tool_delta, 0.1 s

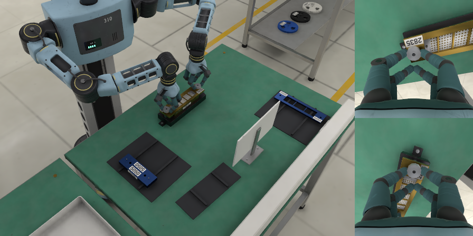R -33 1036 1011, 0 100 0, -92 0 40, 20, tips 18 -18 131, 19 19 131, -19 7 127, -19 -6 127. L 83 1036 1153, 0 100 0, -85 0 -53, 20, tips 19 18 131, 19 -19 131, -19 -6 128, -19 6 127. Base. Camera 1108, 0 74 67, 100 0 0

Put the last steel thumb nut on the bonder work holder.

R503490501500500569485t500511496i500482493m500496498r500504498 L503490501500500569486t500490497i500518493m500504498r500496498 B500500500
